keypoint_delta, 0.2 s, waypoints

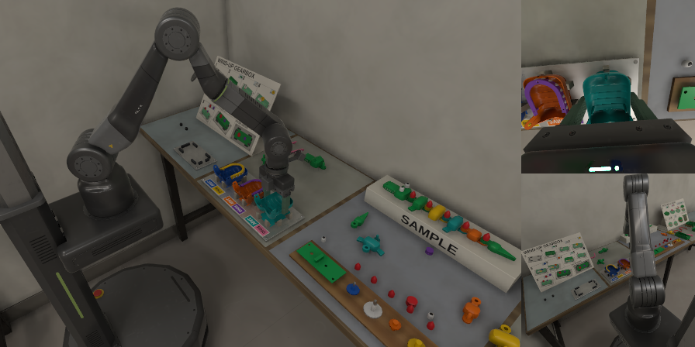R 36 754 838, -1 100 0, 62 1 -78, 76. Base. Camera 815, -1 61 80, 100 1 0

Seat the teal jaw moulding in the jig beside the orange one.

R500514500503500495497500503 B500500500
